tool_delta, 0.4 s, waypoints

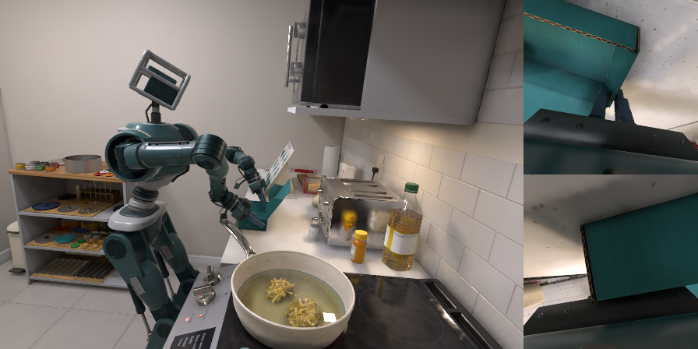R 26 442 981, 83 55 -7, 9 -1 100, 6. L 42 434 1180, 46 88 -14, 8 12 99, 15. Base. Camera 470, 1 24 97, 100 -6 0

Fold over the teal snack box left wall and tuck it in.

R503500502500500500497 L500506501488470507492 B500500500
